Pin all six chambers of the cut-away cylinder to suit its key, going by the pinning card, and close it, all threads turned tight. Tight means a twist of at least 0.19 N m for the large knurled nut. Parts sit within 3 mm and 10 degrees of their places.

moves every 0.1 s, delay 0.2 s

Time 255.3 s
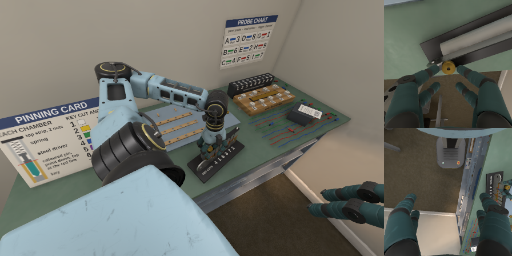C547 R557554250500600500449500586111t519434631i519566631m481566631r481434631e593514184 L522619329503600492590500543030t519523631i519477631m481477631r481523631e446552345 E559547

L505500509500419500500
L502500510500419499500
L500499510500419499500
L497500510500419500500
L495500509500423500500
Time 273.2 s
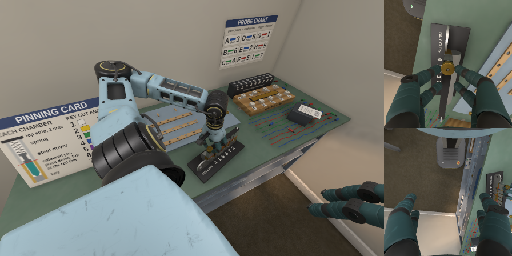C547 R557554250500600500449500586111t519434631i519566631m481566631r481434631e593514184 L523620337506600506427500569023t519519631i519480632m481481631r481519631e446552345 E559547

L500499498500502500500t500484493i500525488m500522489r500477489
L501499497500512500500i500525488m500516492r500484492
L502499495500526500500t500484494i500525489m500511495r500489495
L503499492500545500500t500485495i500524490r500490496
L503498490500562500500t500486495m500510496
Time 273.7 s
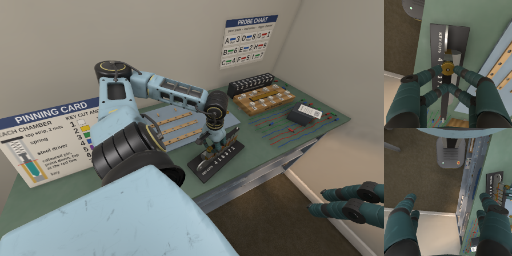C547 R557553250500600500449500586111t519434631i519566631m481566631r481434631e593514184 L524620336506600506432500573018t519517630i519483630m481495626r481506626e446552345 E559547

L502499488500573500500i500522491m500509496r500491496
L500499487500578500500t500487495i500521491m500507496r500492496
L497499487500580500500t500488496i500519492m500506497r500494497
L495499487500580499500t500489496i500518493m500505498r500495498
L493499488500580499500i500517493m500504498r500496498
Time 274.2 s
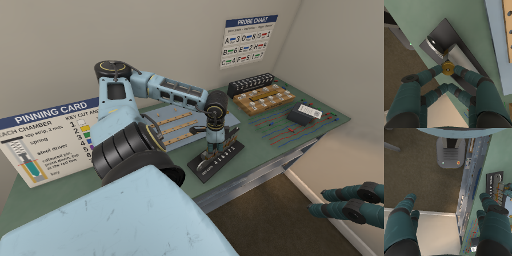C547 R557554250500600500449500586111t519434631i519566631m481566631r481434631e593514184 L525620333508600499502500600018t519517630i519483631m481494627r481506627e446552344 E559547

L491499490500580499500t500489497i500516494
L489499492501580500500m500504498r500497498
L488499494501581500500t500490497m500503499r500497499
L488499497500581500500i500515495
L488499500500580500500i500514495m500502499r500498499
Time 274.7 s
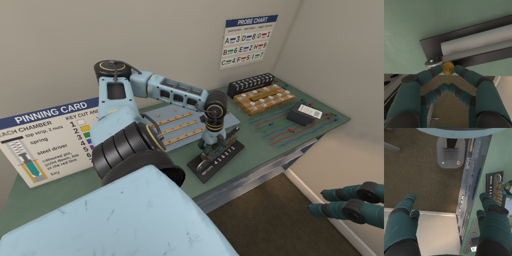C547 R557554250500600500449500586111t519434631i519566631m481566631r481434631e593514184 L522620329503600492594500534019t519518631i519483631m481494627r481507627e446551344 E559547

L488499502500580500500t499491497i500513495r500498499
L489499504500580500500m500501499r500499499
L491499507500581500500t500492498i500512496
L493499508500581500500t500492497r500499500
L495499509501580500500m500501500
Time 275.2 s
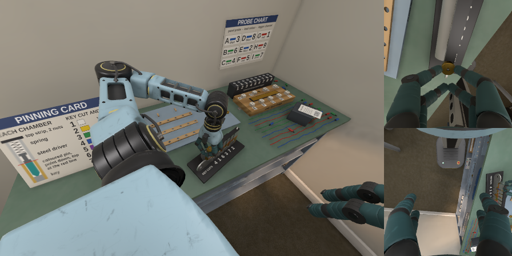C547 R557554250500600500449500586111t519434631i519566631m481566631r481434631e593514184 L517620330494600494573500431019t519518631i519482631m481493627r481507627e446552345 E559547

L497499510501580500500
L500499510501580500500
L503499510500581500500
L505499509500581500500
L507499507500580500500
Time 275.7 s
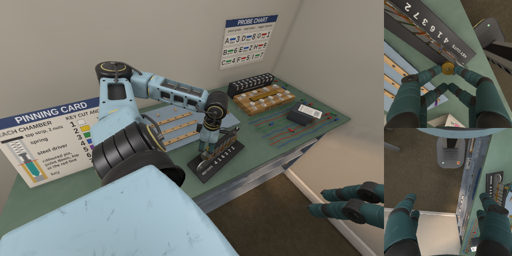C547 R557554250500600500449500586111t519434631i519566631m481566631r481434631e593514184 L516620334492600502471500404019t519517631i519482631m481493627r481507628e446552345 E559547

L509499505501580500500
L509499503501576500500
L507499501501556500500
hold
L501498499500514500500
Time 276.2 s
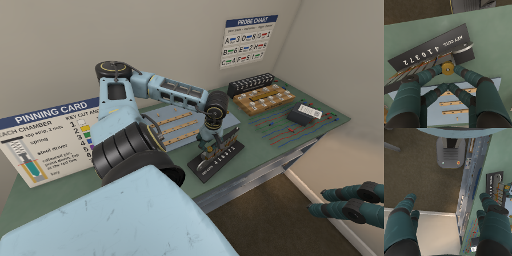C547 R557554250500600500449500586111t519434631i519566631m481566631r481434631e593514184 L519620337498600508402500480019t519517631i519482631m481493628r481507628e446552345 E559547

hold
hold
hold
hold
hold
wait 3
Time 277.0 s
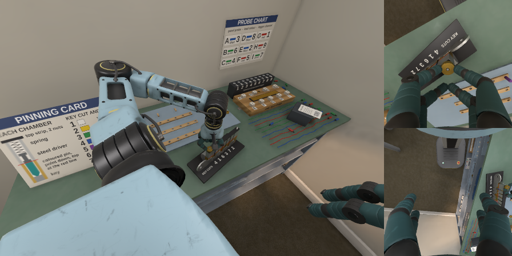C547 R557553250500600500449500586111t519434631i519566631m481566631r481434631e593514184 L520620338500600508400500499021t519518631i519481632m481493628r481507628e446551345 E559547

hold
Lt500497499i500507498m500501500r500499500
Lt500501500i500501500m500499500r500499500
Lt500502500i500498500m500498500r500502500
Lt500504500i500496500m500496500r500505500
Lt500505500i500495499m500491501r500510501
Lt500503500m500489502r500511502
Li500499499m500490502r500510502
Lm500493502r500507502
L498499498500493500500i500501500
L496498498500482500500m500497501
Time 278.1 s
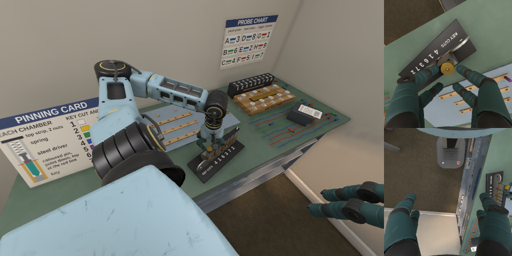C547 R557554250500600500449500586111t519434631i519566631m481566631r481434631e593514184 L520620338500600508400500499030t519523631i519476631m481482629r481518629e446551345 E559547

L494497497500466500500
L492498496500448500500
L491498494500435500500
L491499493500427500500
L492499491500425500500r500501500
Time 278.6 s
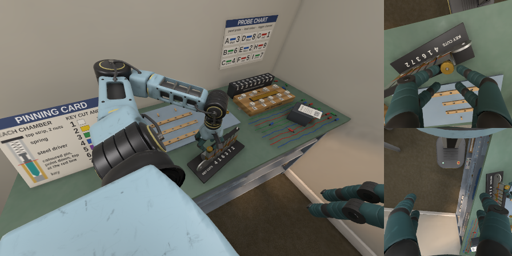C547 R557554250500600500449500586111t519434631i519566631m481566631r481434631e593514184 L519619337498600508403500477030t519523631i519477631m481478631r481522631e446551345 E559547

L493500489500424500500
L495500488500423501500
L498499487500423501500
L501499488500423500500
L503499488500423500500
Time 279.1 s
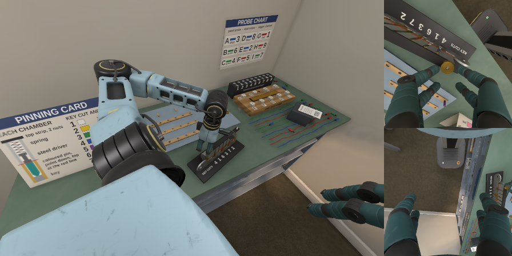C547 R557554250500600500449500586111t519434631i519566631m481566631r481434631e593514184 L516619335492600503466500406030t519523631i519477631m481477631r481523631e446551345 E559547

L505499489500423500500
L506499490500423500500
L508499492500424500500
L509499494500424500500
L510499496500424500500
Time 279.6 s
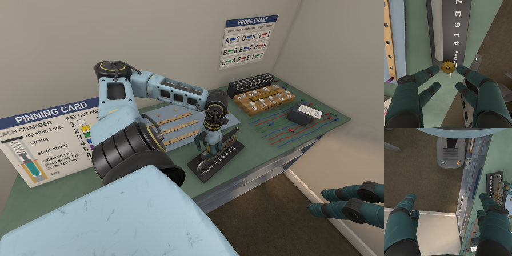C547 R557554250500600500449500586111t519434631i519566631m481566631r481434631e593514184 L517619330494600494573500432030t519523631i519477631m481477631r481523631e446552345 E559547

L511499499500423500500
L511500501500423500500
L510500503500423499500
L509499505500423499500
L507499506500423500500
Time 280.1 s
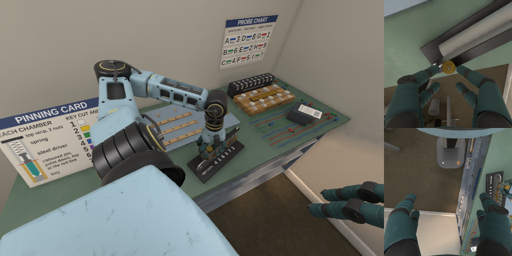C547 R557554250500600500449500586111t519434631i519566631m481566631r481434631e593514184 L521619329501600492598500519030t519523631i519477631m481477631r481523631e446551345 E559547

L505499508500423500500
L503500509500423500500
L501501508500436499500
L500501505500459499500
hold
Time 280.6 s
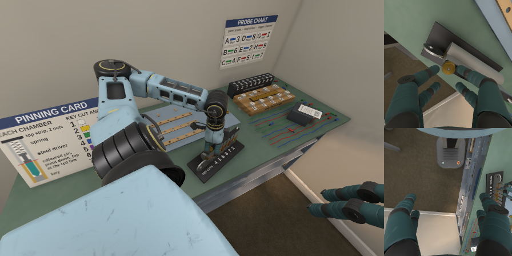C547 R557554250500600500449500586111t519434631i519566631m481566631r481434631e593514184 L524619332508600497532500595030t519523631i519477631m481477631r481523631e446551345 E559547

L500499499500493500500
hold
hold
hold
Lt500496500i500504500m500504500r500496500
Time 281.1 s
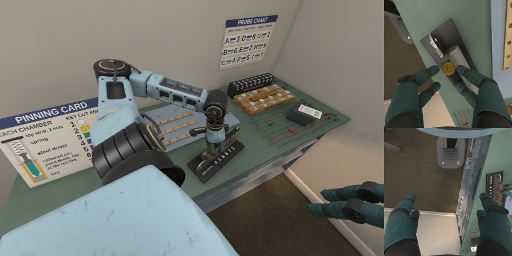C547 R557554250500600500449500586111t519434631i519566631m481566631r481434631e593514184 L525620334509600501486500599030t519523631i519477631m481477631r481523631e446551345 E559547

hold
Lt500496500i500505500m500504500r500496500
Lt500501500i500504500m500504500r500496500
Li500504500m500504500r500496500
Li500499500m500504500r500496500
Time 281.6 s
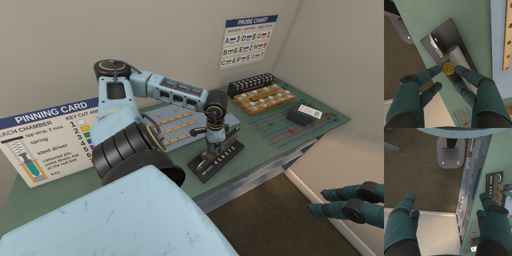C547 R557554250500600500449500586111t519434631i519566631m481566631r481434631e593514184 L525620334508600501485500599022t519520631i519481631m481481631r481519631e446551344 E559547

Li500499500m500504500r500496500
Lm500504500r500496500
Lm500504500r500496500
Lm500504500r500496500
Lm500504500r500496500
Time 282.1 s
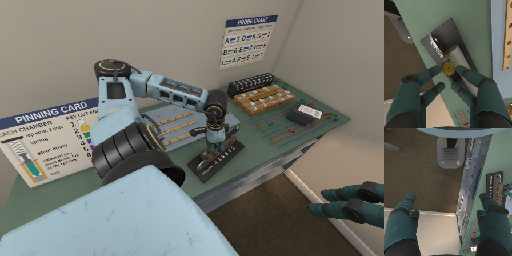C547 R557554250500600500449500586111t519434631i519566631m481566631r481434631e593514184 L525620334508600501485500599024t519521631i519481631m481487631r481513631e446551345 E559547

Lm500504500r500496500
Lm500504500r500496500
Lm500504500r500496500
Lm500504500r500496500
Lt500495499i500508498m500506497r500494497
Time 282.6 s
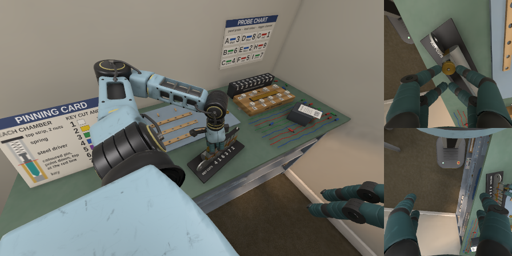C547 R557554250500600500449500586111t519434631i519566631m481566631r481434631e593514184 L525620334508600501485500599024t519521631i519481631m481493631r481508631e446551345 E559547

Lt500486495i500522491m500519489r500481489
Lt499500500i500501499m500502499r500498499
Lt500492498i500513495m500514494r500486494
Lt500483493i500526487m500526484r500474484
Lt500478490i500534481m500533476r500467477
L499500499i500532482m500531478r500469478
Lt500486494i500524487m500530480r500470480
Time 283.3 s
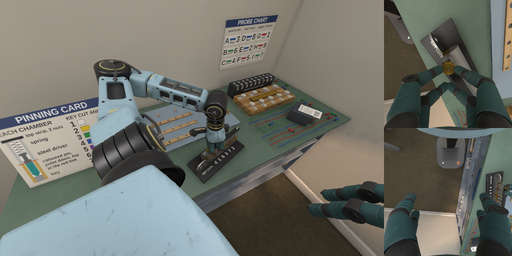C547 R557553250500600500449500586111t519434631i519566631m481566631r481434631e593514184 L525619334509600501485500599014t519516629i519486630m481495631r481505630e446551345 E559547

Li500525486m500531479r500470479
L499502499500506500500t500484493i500526485m500532477r500469478
L499502497500517500500i500527483m500533476r500468476
L499502494500535500500
L498502492500554500500
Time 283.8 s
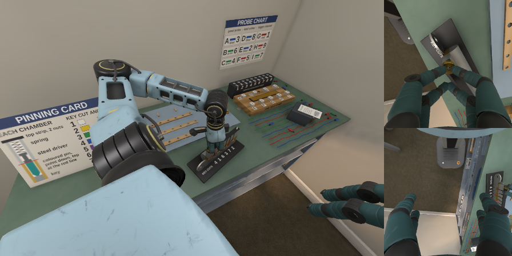C547 R557554250500600500449500586111t519434631i519566631m481566631r481434631e593514185 L525619334508600501488500599007t519513628i519490628m481495631r481505630e446551345 E559547

L496502490500567500500
L494502490500575500500
L493503491500578500500
L491503492500579500500
L490503494499580500500
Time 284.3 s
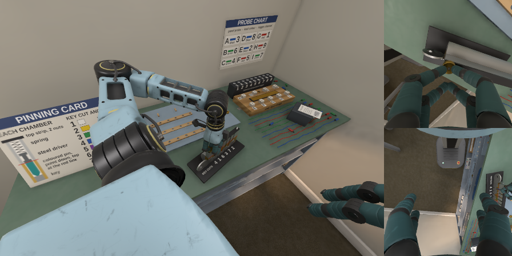C547 R557554250500600500449500586111t519434631i519566631m481566631r481434631e593514185 L524619331506600495561500579007t519513628i519490628m481495631r481505630e446551345 E559547

L489503496499580500500
L489503498499580500500
L489503501499580500500
L489503503499580500500
L490503505499580500500
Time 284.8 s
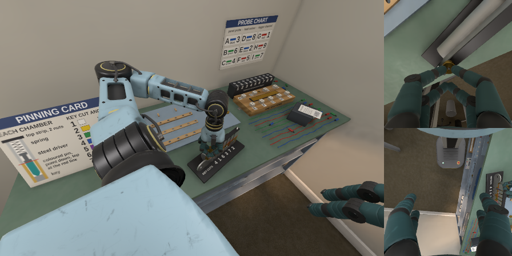C547 R557554251500600500449500586111t519434631i519566631m481566631r481434631e593514185 L520619329499600492600500494007t519513628i519490628m481495631r481505630e446552345 E559547

L492503506500579500500
L494503507500579501500
L496503508500575501500
L497503507500569501500
L499503506500559501500
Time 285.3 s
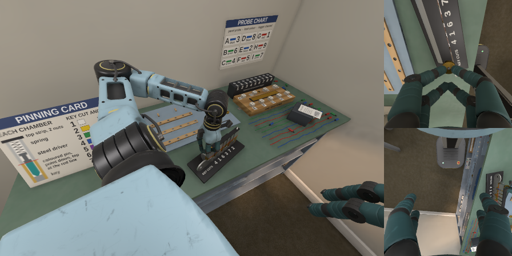C547 R557554251500600500449500586111t519434631i519566631m481566631r481434631e593514185 L516619332493600497542500409007t519513628i519490628m481495631r481505630e446551345 E559547

L500503505500551501500
L500503503500543501500
L500503503500537501500
L500503502500532501500
L500503501500529501500
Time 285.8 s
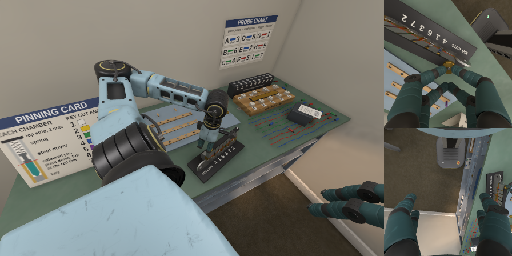C547 R557554250500600500449500586111t519434631i519566631m481566631r481434631e593514185 L516619335493600504459501409007t520513628i519490629m481495631r481505630e446551345 E559547

L500503501500523501500
L499503500500515501500
hold
hold
hold
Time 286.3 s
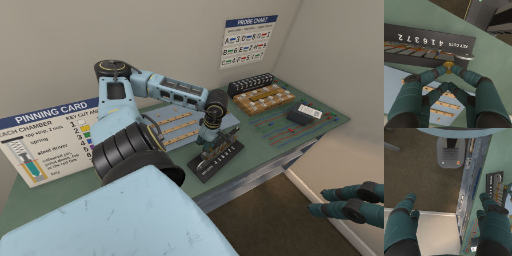C547 R557554250500600500449500586111t519434631i519566631m481566631r481434631e593514185 L517619337494600506433500425007t520513628i519490629m481495631r481505630e446551345 E559547

hold
L498504499500508501500
L499504499500515501500
L500505500500521501500
L500505500500524501500
L501505500500525501500
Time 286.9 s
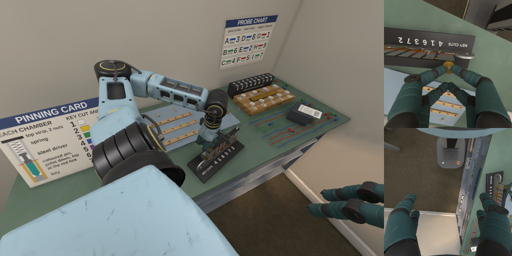C547 R557554250500600500449500586111t519434631i519566631m481566631r481434631e593514185 L517619337495600506428500431007t520513628i519490629m481495631r481505630e446551345 E559547

L501505500500524501500
L500506500500518501500
hold
hold
hold
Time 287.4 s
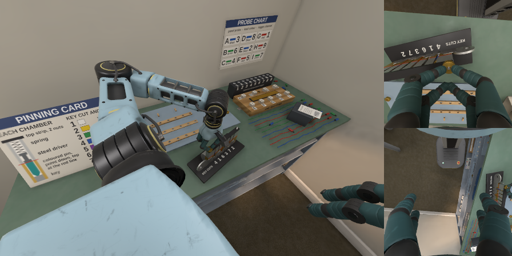C547 R557554250500600500449500586111t519434631i519566631m481566631r481434631e593514185 L519619338497600507411500455007t520513628i519490629m481495631r481505630e446552345 E559547

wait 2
Lt499486494i500524486m500529480r500472481
Lt499496498i500510495m500511492r500490492
Lt499508502i500491502m500488500r500512500
Lt499513503i500484503m500479501r500521501
L498505498t499515504i500482504r500519502
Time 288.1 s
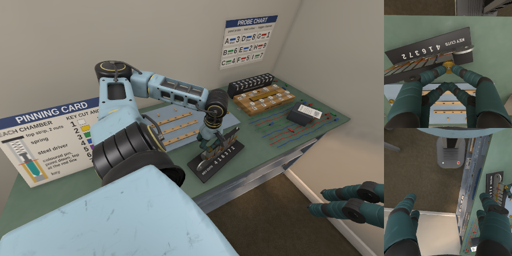C547 R557554251500600500449500586111t519434631i519566631m481566631r481434631e593514185 L519619338497600507409500458007t520513628i519490628m481495630r481505630e446552345 E559547

L498505499501501500500t499518504i500479504
Lt499509502i500486502
Lt499500500i500492501
hold
hold
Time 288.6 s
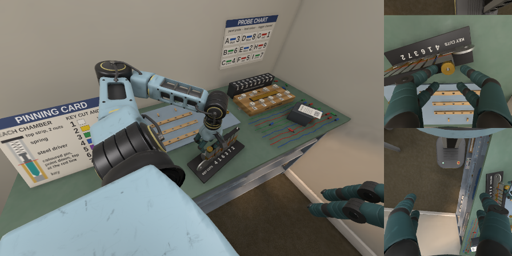C547 R557553250500600500449500586111t519434631i519566631m481566631r481434631e593514184 L519620338497600507409500459039t519530632i519474631m481475631r481525631e446552345 E559547

Lt500498500
hold
L499496498i500497501
L499489498
L499482499i500499501
L499478499i500503500
L499480498
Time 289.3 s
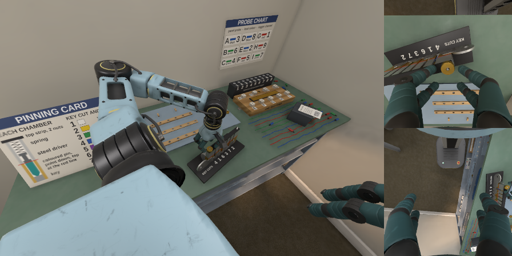C547 R557553250500600500449500586111t519434631i519566631m481566631r481434631e593514185 L518620337497600508409500459039t518526631i519471632m481474631r481526631e446551345 E559547

Li500503499
hold
hold
hold
hold
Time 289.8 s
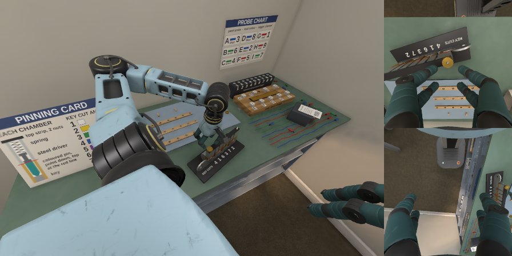C547 R557553250500600500449500586111t519434631i519566631m481566631r481434631e593514185 L518613337497600508409500459036t518526631i519474631m481474631r481526631e445548344 E559547

hold
hold
L500500499
hold
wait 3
B503500500
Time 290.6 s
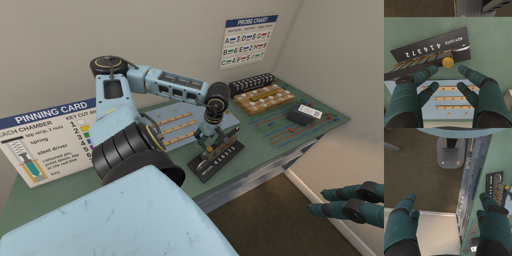C547 R557553250500600500449500586111t519434631i519566631m481566631r481434631e593514184 L518613337497600508409500459036t518526631i519474631m481474631r481526631e445549344 E559547

B511499500
B523498500
B535497500
B544496500
B549496499
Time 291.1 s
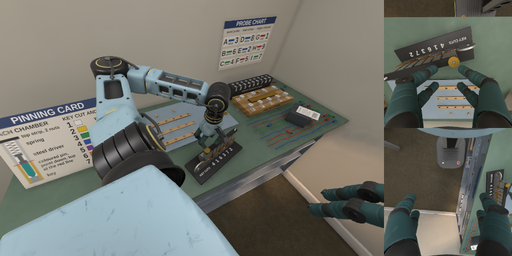C548 R556550254500600500450500586111t519434631i519566631m481566631r481434631e591511187 L519610341497600508408501460036t518526631i519474631m481474631r481526631e446546349 E559547

B551496499
B549496500
B544496500
B536497500
B525498500
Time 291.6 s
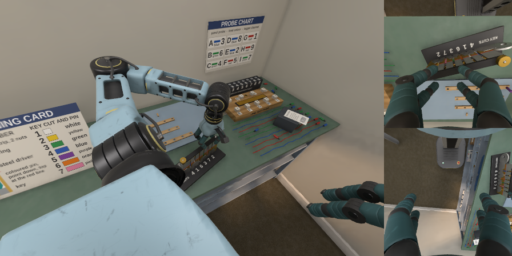C548 R556554252500600500448500586111t519434631i519566631m481566631r481434631e590515185 L517614339496600508409500458036t518526631i519474631m481474631r481526631e442549344 E559547

L497499497 B513499500
hold
hold
hold
hold
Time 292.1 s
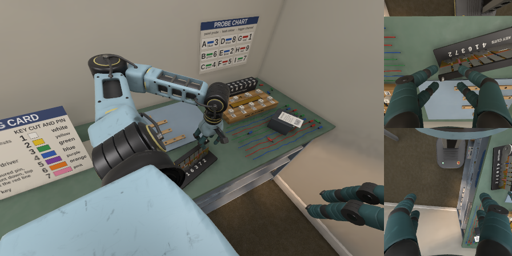C547 R552552247500600500449500586111t519434631i519566631m481566631r481434631e587512181 L514612334497600508409500459036t518526631i519474631m481474631r481526631e440546341 E559547

hold
hold
hold
hold
hold
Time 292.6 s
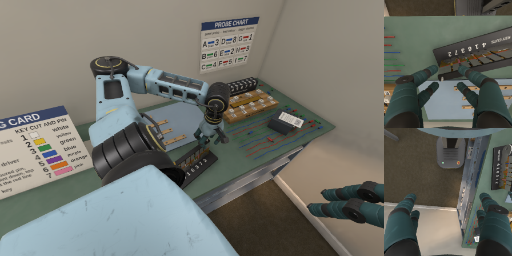C547 R553553248500600500449500586111t519434631i519566631m481566631r481434631e588513181 L515612335497600508409500459036t518526631i519474631m481474631r481526631e442548342 E559547

hold
hold
L499499506500487500500
L497499513500473500500
L495499520500459500500
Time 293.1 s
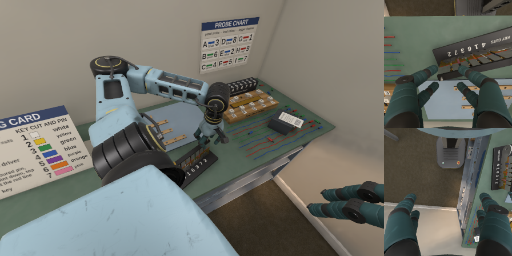C547 R557553251500600500448500586111t519434631i519566631m481566631r481434631e593513185 L518613337497600508409500459036t518526631i519474631m481474631r481526631e445548344 E559547

L494499524500450500500
L495499525500446500500
L496499526500444500500
L498499525500443500500
L499499525501443500500
